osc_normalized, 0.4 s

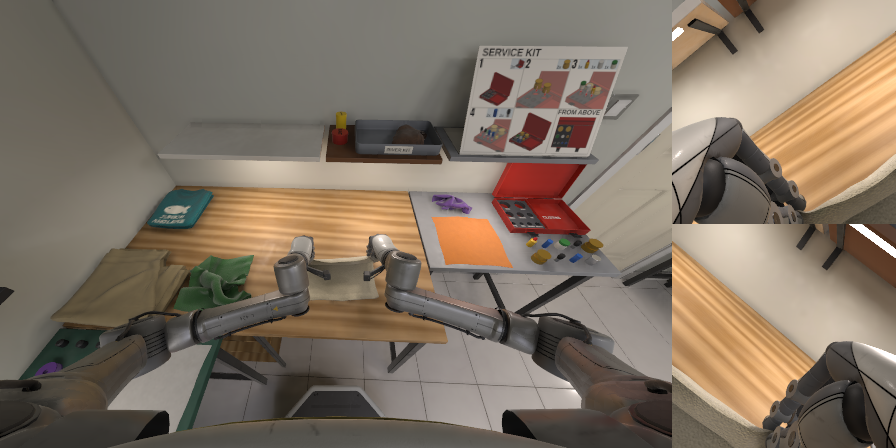R 575 -129 76, 26 4 -96, 95 14 27, 0, tips 17 44 135, 27 58 137, 6 55 136, -11 51 132. L 570 92 78, 27 0 -96, -96 0 -27, 0, tips 17 -42 134, 27 -54 136, 8 -53 136, -11 -52 131. Base. Head 0 48. Camera 134 0 737, 67 0 -75, 0 -100 0

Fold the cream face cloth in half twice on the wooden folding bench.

[-0.142, -0.005, -0.072, 0.024, -0.127, -0.001, 1.00, 0.000, 0.000, 0.000, 0.000, 0.000, 0.000, 0.000, 0.000, 0.000, 0.000, 0.000, 0.000, -0.146, -0.007, -0.072, 0.001, -0.127, 0.000, 1.00, 0.000, 0.000, 0.000, 0.000, 0.000, 0.000, 0.000, 0.000, 0.000, 0.000, 0.000, 0.000, 0.000, 0.000, 0.000, 0.000, 0.000]
